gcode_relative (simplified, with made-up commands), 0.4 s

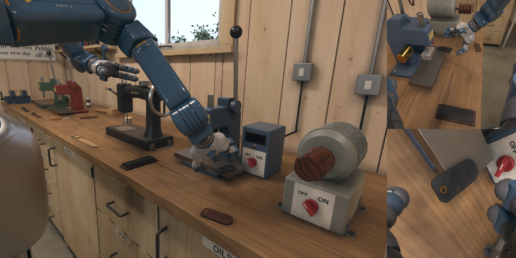R 578 -291 86, 69 13 -71, 63 -58 51, 79, tips 0 -53 116, 15 49 117, -15 49 117. L 496 112 330, 21 -96 -20, -98 -22 3, 115, tips 0 72 116, 15 -71 117, -15 -71 117. Camera 46 -692 339, 71 67 -23, 69 -72 3

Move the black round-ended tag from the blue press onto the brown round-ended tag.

T1 G91 G1 X4.8 Y1.8 Z-6.9 A7.3 B4.3 C-16.4 S55.2
T1 M100 (thumb) 0.0 9.5 -4.8
T1 M100 (index) 0.0 -5.4 -2.1
T1 M100 (middle) 0.0 -5.4 -2.1
